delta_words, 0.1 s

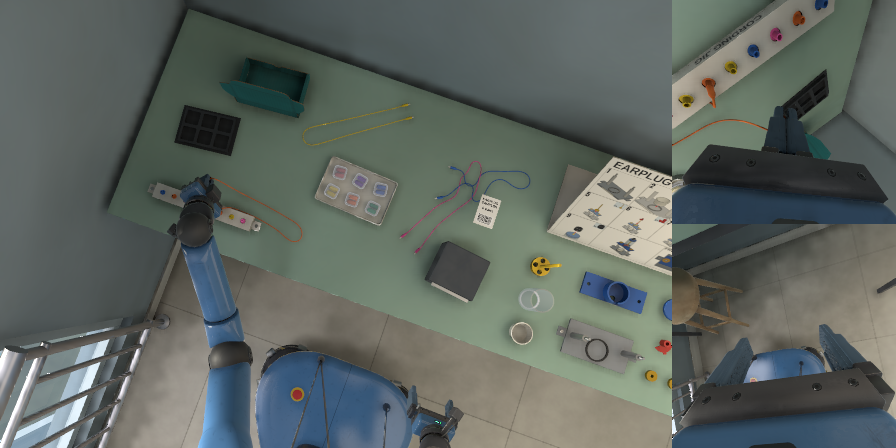R 249 1479 -312, 10 87 48, 92 10 -37, 94. L -322 1357 241, -8 79 60, -50 -56 66, 5. Base. Camera 2245, 0 99 10, 100 0 0

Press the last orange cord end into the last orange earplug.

R right 0 L left 32 near 11 tipaway 1 ccw 11 tipright 13 close 5
